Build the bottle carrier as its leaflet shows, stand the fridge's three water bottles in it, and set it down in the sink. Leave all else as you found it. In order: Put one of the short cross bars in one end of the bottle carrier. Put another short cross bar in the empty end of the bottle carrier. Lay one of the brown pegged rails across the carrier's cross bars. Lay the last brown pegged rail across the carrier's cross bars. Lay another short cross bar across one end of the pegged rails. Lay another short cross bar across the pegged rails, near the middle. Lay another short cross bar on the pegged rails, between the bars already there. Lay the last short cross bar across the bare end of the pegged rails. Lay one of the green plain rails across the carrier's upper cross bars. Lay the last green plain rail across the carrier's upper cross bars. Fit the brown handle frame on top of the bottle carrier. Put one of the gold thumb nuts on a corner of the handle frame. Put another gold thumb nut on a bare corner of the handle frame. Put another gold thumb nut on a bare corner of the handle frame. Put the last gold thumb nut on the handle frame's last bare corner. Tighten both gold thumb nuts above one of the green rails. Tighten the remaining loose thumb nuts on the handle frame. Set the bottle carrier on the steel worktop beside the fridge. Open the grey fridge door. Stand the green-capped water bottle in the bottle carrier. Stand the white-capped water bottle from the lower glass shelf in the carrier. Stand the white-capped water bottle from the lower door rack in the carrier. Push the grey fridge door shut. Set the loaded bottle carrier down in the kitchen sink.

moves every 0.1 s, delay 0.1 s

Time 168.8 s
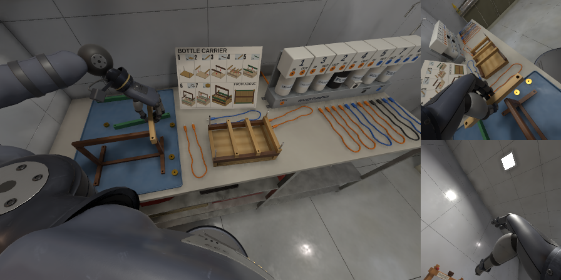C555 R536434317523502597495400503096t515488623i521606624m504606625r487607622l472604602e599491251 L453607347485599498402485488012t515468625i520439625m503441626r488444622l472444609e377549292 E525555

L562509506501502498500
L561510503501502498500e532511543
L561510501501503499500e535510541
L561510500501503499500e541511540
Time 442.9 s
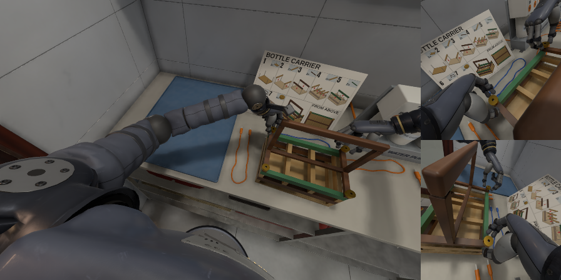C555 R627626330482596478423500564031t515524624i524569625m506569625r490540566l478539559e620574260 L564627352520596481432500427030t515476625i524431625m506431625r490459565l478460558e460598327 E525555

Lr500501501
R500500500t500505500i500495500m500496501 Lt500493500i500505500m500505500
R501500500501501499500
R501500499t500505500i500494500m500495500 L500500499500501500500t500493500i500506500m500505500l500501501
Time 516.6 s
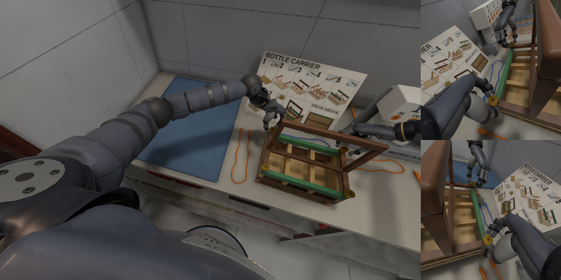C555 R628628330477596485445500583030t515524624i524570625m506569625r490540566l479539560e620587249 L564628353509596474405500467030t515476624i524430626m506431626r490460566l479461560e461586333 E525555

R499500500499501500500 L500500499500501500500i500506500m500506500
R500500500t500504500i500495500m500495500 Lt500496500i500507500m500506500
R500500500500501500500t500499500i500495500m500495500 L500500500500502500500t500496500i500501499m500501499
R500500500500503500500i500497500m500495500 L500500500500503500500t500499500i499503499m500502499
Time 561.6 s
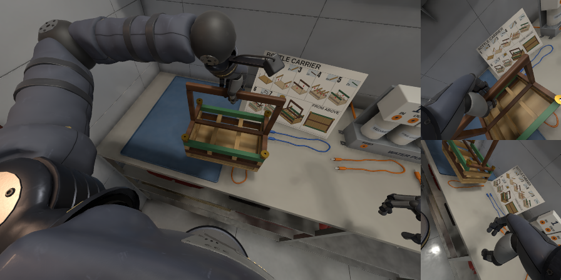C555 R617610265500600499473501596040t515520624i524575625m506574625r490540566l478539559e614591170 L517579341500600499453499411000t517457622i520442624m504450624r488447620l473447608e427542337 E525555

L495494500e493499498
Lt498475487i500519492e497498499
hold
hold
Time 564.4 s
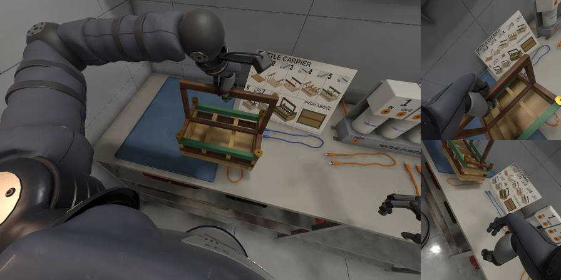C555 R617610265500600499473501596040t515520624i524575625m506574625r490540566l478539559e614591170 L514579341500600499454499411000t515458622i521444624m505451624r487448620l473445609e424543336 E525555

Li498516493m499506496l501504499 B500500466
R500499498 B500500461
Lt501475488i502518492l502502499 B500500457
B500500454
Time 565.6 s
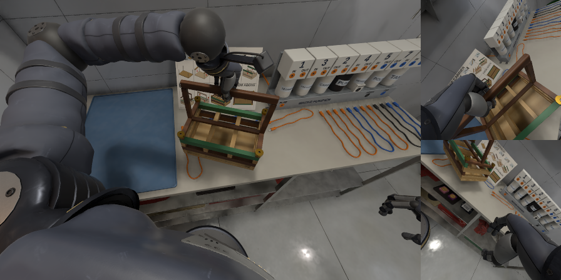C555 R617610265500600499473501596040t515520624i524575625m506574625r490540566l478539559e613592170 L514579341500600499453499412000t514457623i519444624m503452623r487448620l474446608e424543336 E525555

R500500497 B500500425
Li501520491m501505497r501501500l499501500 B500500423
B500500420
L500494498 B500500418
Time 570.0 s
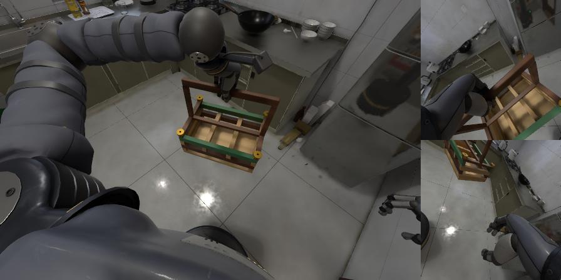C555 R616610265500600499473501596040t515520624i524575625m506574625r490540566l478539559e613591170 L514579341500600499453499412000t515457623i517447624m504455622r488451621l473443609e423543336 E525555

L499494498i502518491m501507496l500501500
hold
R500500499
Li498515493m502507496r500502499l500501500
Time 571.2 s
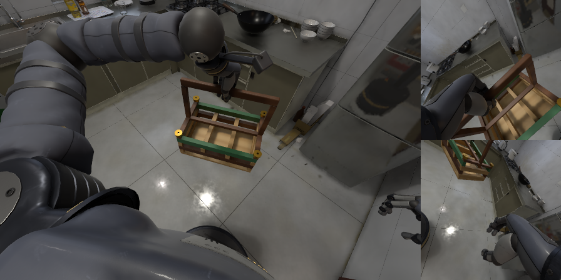C555 R617610265500600499473501596040t515520624i524575625m506574625r490540566l478539559e614591170 L514579341500600499453499412000t515457623i518446624m505455622r487452621l472445608e424543336 E525555

R499504500500503502500 Lt498474487i500517492m500507496l501501500
R498511502501509505500 Li499515493
R496519504501515508500e485517499
R493526507501520511500e480524500 Li501517492m499505498r501504498l502502499
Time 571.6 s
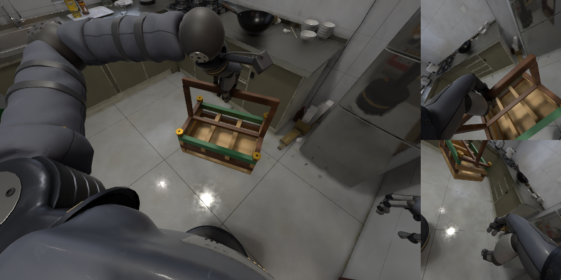C555 R616613266497600500478499598040t515520624i524575625m506574625r490540566l478539559e612593170 L514579341500600499453499412000t516457623i518447624m506455622r487451621l472445609e424543336 E525555

R489532512502525515500 Lm498506496l500501500
R485536515503529518500 Li498515493r501502499l501501500
R480538518504532520500 Li496512495
R474537522505533522500e455534504
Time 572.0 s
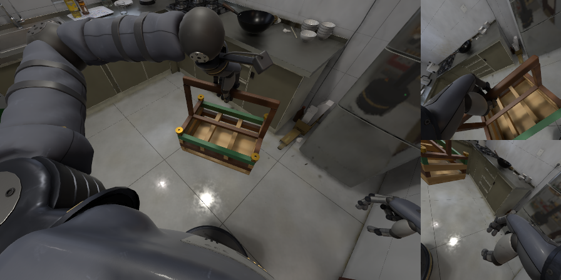C555 R611626271477597506514497599040t515520624i524575625m506574625r490540566l478539559e602604170 L514579341500600499453499412000t515458624i522448624m503455622r488451621l473444609e424543336 E525555

R468533525506532523500e452532507 Li500517493m502507497
R464527527507530523500e451529509
R463520529508528523500e451526511
R463513529509526522500e453521512 Li497515493m502507495l500502499
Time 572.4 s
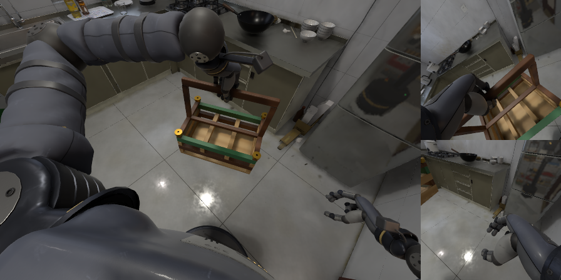C555 R597640283454584530558502582040t515520624i524575625m506574625r490540566l478539559e582618173 L514579341500600499453499412000t516457623i523446625m503455623r488452621l473445609e424543336 E525555

R465507528509523521500e456516513
R468501525509518518500e461512512
R473497521508514515500e468508511
R479496515506511512500e476505508
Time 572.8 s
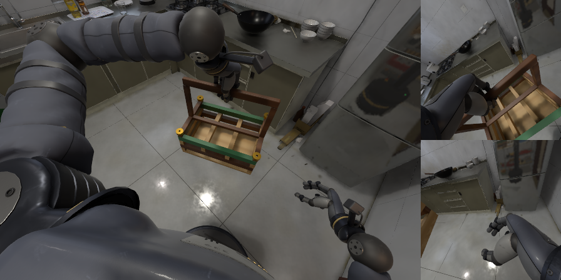C555 R582643296446562556579515560040t515520624i524575625m506574625r490540566l478539559e564625179 L514579341500600499453499412000t515458624i524447624m503456622r488451621l473444609e424543336 E525555

R487496509504507508500e485503505
R494498503
hold
hold
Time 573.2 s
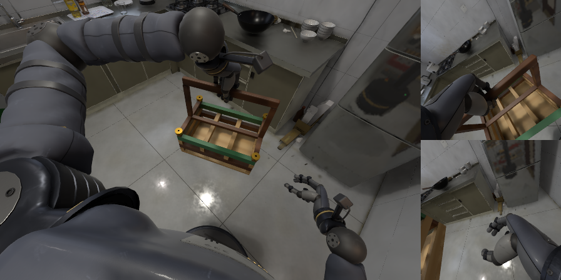C555 R576641301446552566583521552040t515520624i524575625m506574625r490540566l478539559e557627181 L514579341500600499453499412000t515458624i524447624m503456622r488451621l473444609e424543336 E525555

Lm502508495l499502499
hold
hold
Lm501507496r500502499l500502500
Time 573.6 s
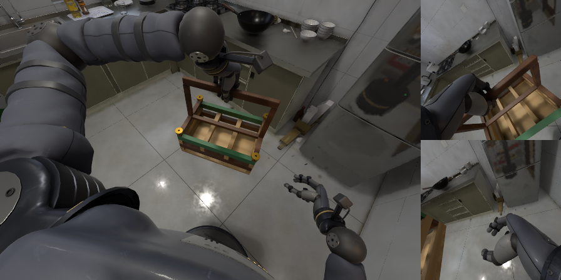C555 R576641301445552566583521552040t515520624i524575625m506574625r490540566l478539559e557627181 L514579341500600499453499412000t516458624i524447624m504456622r488451621l472444609e424543336 E525555

R500499498
hold
R500499498 Lm501507496l501504499
hold
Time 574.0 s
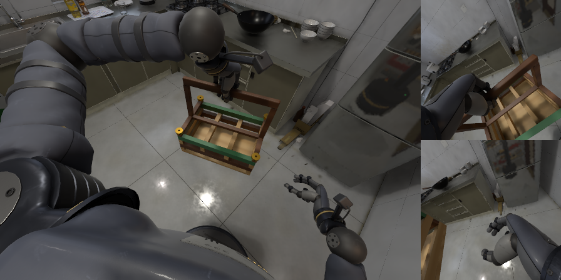C555 R576641301445552566583521552040t515520624i524575625m506574625r490540566l478539559e557627181 L514579341500600499453499412000t516458624i524447624m505455622r488451621l472444609e424543336 E525555

Lt499473486m501508495
Lm502510493
Li496515493m502509494
Lm501506496 E498498
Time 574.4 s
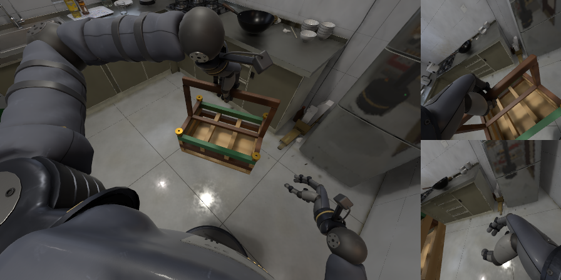C555 R576641301445552566583521552040t515520624i524575625m506574625r490540566l478539559e557627181 L514579341500600499453499412000t516458623i524447624m505456622r488451621l473445609e424543336 E525555

E482485
Lm502509495 E453462
Lt499474487i499517492m502510493 E418433
E389409
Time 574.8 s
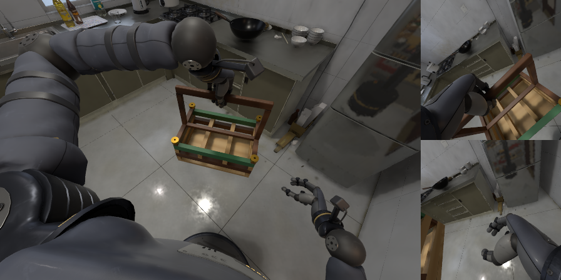C552 R571642305441552562579521557040t515520624i524575625m506574625r490540566l478539559e560628184 L507580341500600499459499409000t515457623i521446625m503456622r488452621l472446609e417544330 E521552

Lm501508495 E373396
Lm501506497 E374397
E391411
Lm501508495 E423437
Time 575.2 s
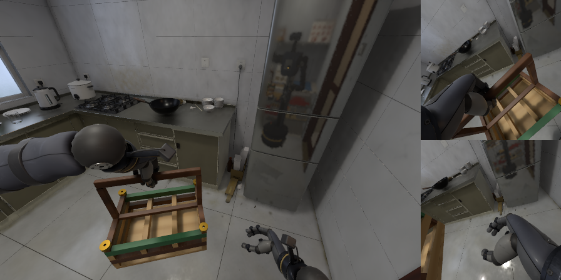C529 R528650325419552527542521588040t515520624i524575625m506574625r490540566l478539559e575636213 L454588326500600499507499400000t515457623i520446624m504456622r488452621l472446609e381552273 E493529

Lm502511493
hold
Li500516493m500507496l500502499
Lt500475486m499506496
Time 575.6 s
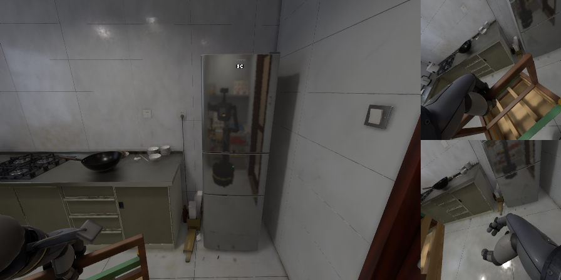C517 R502655328415552505518521596040t515520624i524575625m506574625r490540566l478539559e577641232 L430593310500600499533499406000t515457623i520446624m505456622r488452621l473447609e373557240 E478517

Lt498475487m499503498
Lt497474486m497498501r500501500l501502500
Lm497499500
Lm500507495r500502499
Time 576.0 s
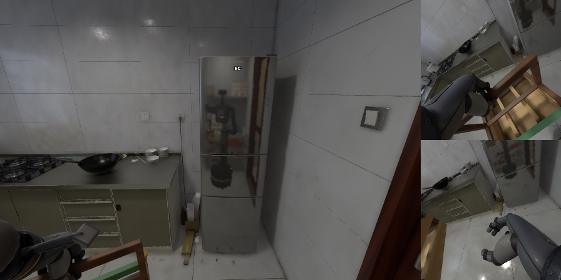C517 R501656328415552504517521596040t515520624i524575625m506574625r490540566l478539559e577641232 L429593309500600499533499406000t517458623i524448624m505455623r488451621l472445609e373557239 E477516

Lt497474487m501509494l502504499
Lt498475487m500508495
Lt497473487m499503499l502504498
Lm499504498
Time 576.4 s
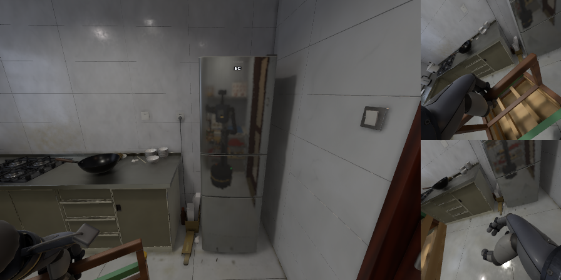C517 R501656328415552504517521596040t515520624i524575625m506574625r490540566l478539559e577641232 L429593309500600499533499406000t517458623i524448624m505456622r487451621l473446609e373557239 E477516

hold
Lt497472487m501508495l502503499
Li495515493m502510493
hold
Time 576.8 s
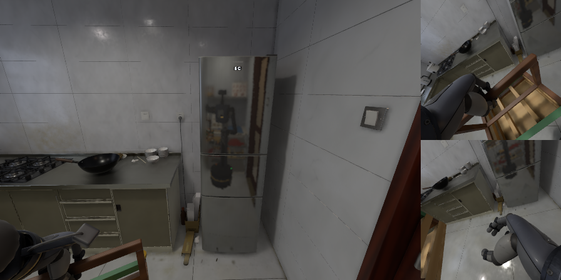C517 R501656328415552504517521596040t515520624i524575625m506574625r490540566l478539559e577641232 L429593309500600499533499406000t516458624i524448624m504456622r487451621l473446609e373557239 E477516

Lm501508495
Li502514494m501507495
hold
Lt498473486i502518492m501508494r500501499l499498501
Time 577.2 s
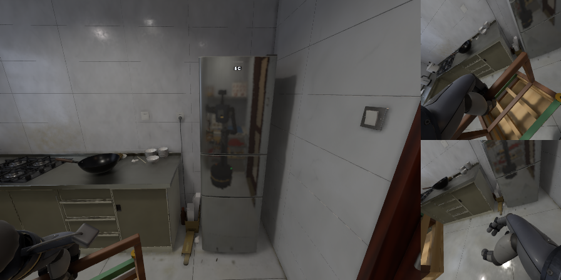C517 R501656328415552504517521596040t515520624i524575625m506574625r490540566l478539559e577641232 L429593309500600499533499406000t515457623i518445625m504456622r487452621l474449608e373557239 E477516

Lm501509494r500501500l500499500
hold
Li500516493m501508495l501503499
hold
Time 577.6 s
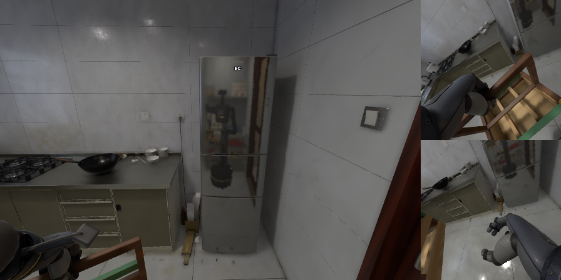C517 R501656328415552504517521596040t515520624i524575625m506574625r490540566l478539559e577641232 L429593309500600499533499406000t515457623i519446624m505455622r487451621l474446609e373557239 E477516

hold
hold
Li503517493m501509495l499500500
hold
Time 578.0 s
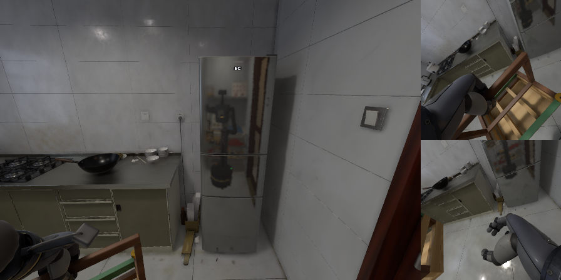C517 R501656328415552504517521596040t515520624i524575625m506574625r490540566l478539559e577641232 L429593309500600499533499406000t515456623i516445624m504455622r487452621l474448608e373557239 E477516

hold
hold
Lm501508495l500502500
hold
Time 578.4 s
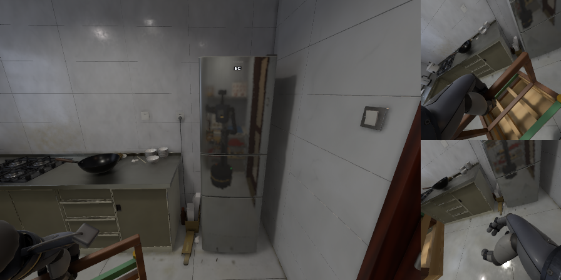C517 R501656328415552504517521596040t515520624i524575625m506574625r490540566l478539559e577641232 L429593309500600499533499406000t515457623i516445624m505455622r487452621l473447609e373557239 E477516

hold
Lt498474486i503518492m502510493l500502499
hold
hold
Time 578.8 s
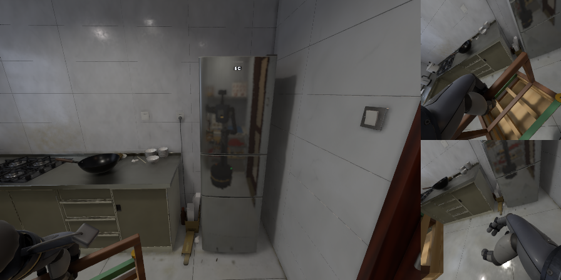C517 R501656328415552504517521596040t515520624i524575625m506574625r490540566l478539559e577641232 L429593309500600499533499406000t515457623i519445625m504456622r487452621l472449609e373557239 E477516

Lt497472486i496515494m501508496l502502499
Li495511495m501507496l503505498
hold
Li496514494m501507496l503504498
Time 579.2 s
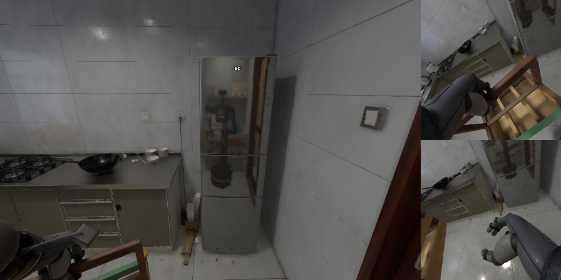C517 R501656328415552504517521596040t515520624i524575625m506574625r490540566l478539559e577641232 L430593309500600499533499406000t515458624i523447624m504456622r487452622l472446609e373557239 E477516

hold
Li499517493m501508495
Lt497473486i501518492m502509493r501504498l499500500
hold
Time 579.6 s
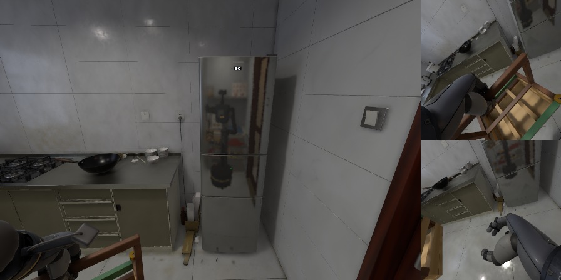C517 R501656328415552504517521596040t515520624i524575625m506574625r490540566l478539559e577641232 L429593309500600499533499406000t515457623i519444625m504456622r487453621l474449608e373557239 E477516

Lm501507495
hold
hold
Lm501509495r501504498l500500501
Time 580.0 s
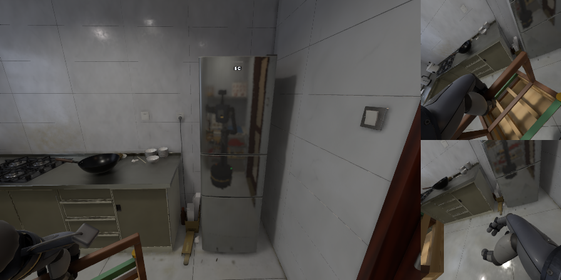C517 R501656328415552504517521596040t515520624i524575625m506574625r490540566l478539559e577641232 L429593309500600500533499406000t515457623i516446624m504456622r488454621l472448608e373557239 E477516

hold
hold
Lm501507496r501503499l499502499
Lt496473486i503518492m501508495l501502500
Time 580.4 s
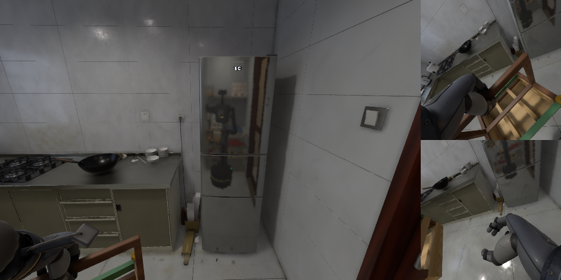C517 R501656328415552504517521596040t515520624i524575625m506574625r490540566l478539559e577641232 L429593309500600500533499406000t515457623i517446624m505456622r488454620l472448609e373557239 E477516

Lm501509494l500501500
Lt497473486m502510493l500501500
hold
Li501517493m501508495l500502499
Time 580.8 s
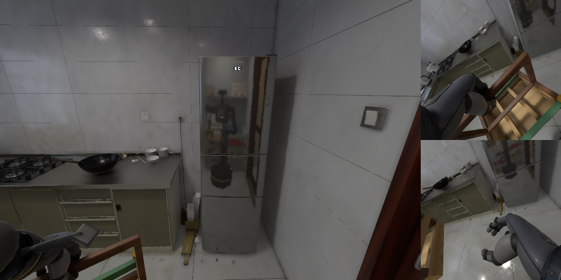C517 R501656328415552504517521596040t515520624i524575625m506574625r490540566l478539559e577641232 L429593309500600500533499406000t515457623i519446624m504456622r488454621l472449609e373557239 E477516

hold
hold
hold
Li503519492l500501500
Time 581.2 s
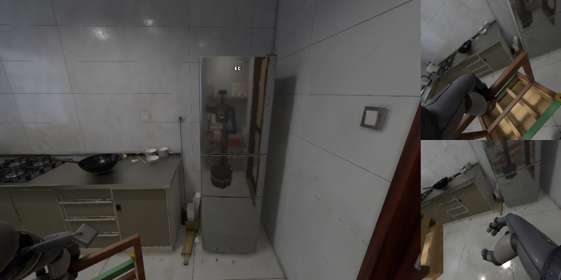C517 R501656328415552504517521596040t515520624i524575625m506574625r490540566l478539559e577641232 L429593309500600500533500406000t515457623i517445625m504456622r488454621l471450609e373557239 E477516

hold
hold
hold
hold
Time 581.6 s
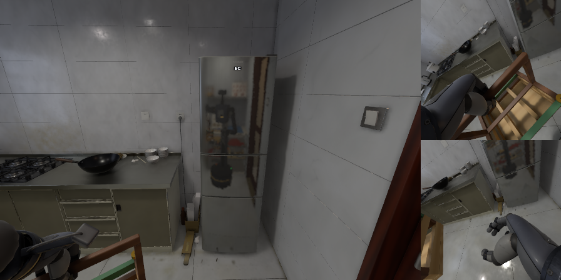C517 R501656328415552504517521596040t515520624i524575625m506574625r490540566l478539559e577641232 L429593309500600500533499406000t515457623i517446625m504456622r488454621l471450609e373557239 E477516

hold
hold
hold
hold
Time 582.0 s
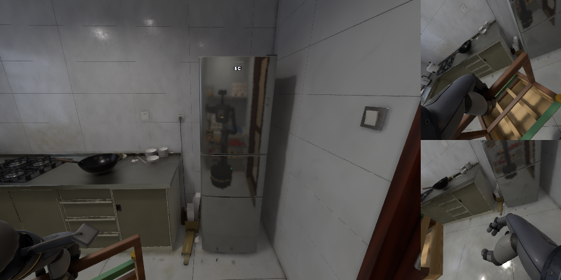C517 R501656328415552504517521596040t515520624i524575625m506574625r490540566l478539559e577641232 L429593309500600500533500406000t515457623i517446625m504456622r488454621l471450609e373557239 E477516

hold
hold
hold
hold
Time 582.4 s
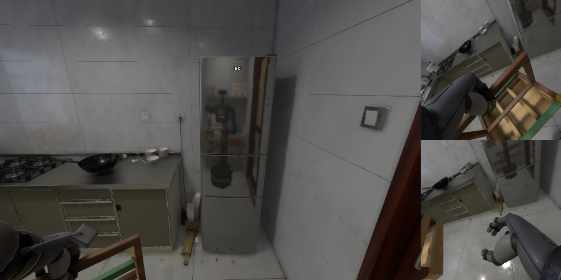C517 R501656328415552504517521596040t515520624i524575625m506574625r490540566l478539559e577641232 L429593309500600500533499406000t515457623i517446625m504456622r488454621l471450609e373557239 E477516

hold
hold
hold
hold
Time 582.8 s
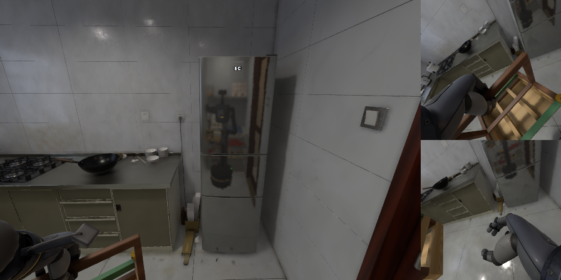C517 R501656328415552504517521596040t515520624i524575625m506574625r490540566l478539559e577641232 L429593309500600500533499406000t515457623i517446625m504456622r488454621l471450609e373557239 E477516

hold
hold
hold
Li502519491r500502499l499502500
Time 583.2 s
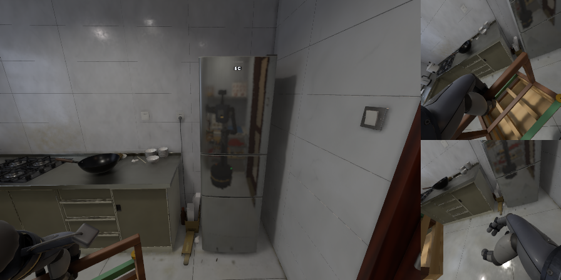C517 R501656328415552504517521596040t515520624i524575625m506574625r490540566l478539559e577641232 L429593309500600500533499406000t515457623i517446625m504456622r488454621l471450609e373557239 E477516

hold
Lt496473486i501517492m501507496
Li498512495r500501499l501503499
Li496507497l503504498
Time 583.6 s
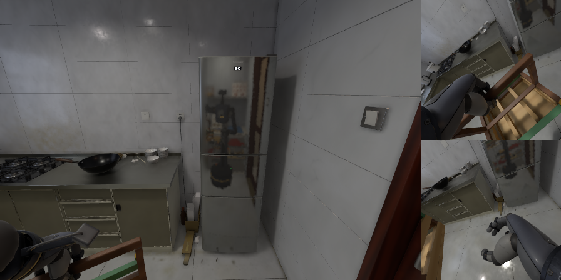C517 R501656328415552504517521596040t515520624i524575625m506574625r490540566l478539559e577641232 L429593309500600499533499406000t515458624i524448624m504457622r487454621l469448610e373557239 E477516

hold
Li498512496l504505498
Li498517493l503503499
hold
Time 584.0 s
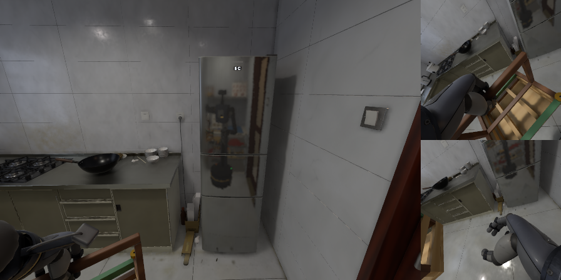C517 R501656328415552504517521596040t515520624i524575625m506574625r490540566l478539559e577641232 L429593309500600500533500406000t515456623i522443625m504456622r487454621l471451609e373557239 E477516

hold
Li500518492
hold
hold
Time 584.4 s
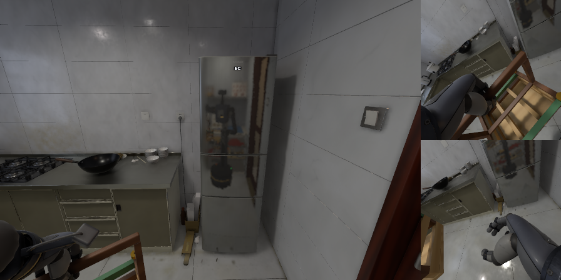C517 R501656328415552504517521596040t515520624i524575625m506574625r490540566l478539559e577641232 L429593309500600500533500406000t515457623i521445625m504456622r487454621l471451609e373557239 E477516

Li497513495l503503499
Li496509496m501506496
hold
Li498513495l503504498
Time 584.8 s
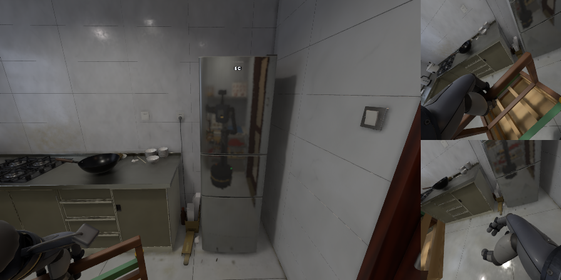C517 R501656328415552504517521596040t515520624i524575625m506574625r490540566l478539559e577641232 L429593309500600500533500406000t515458624i522446625m504456622r487453621l471450610e373557239 E477516

Li499516493m501508495
hold
hold
Lt496473486i498515494m500504498
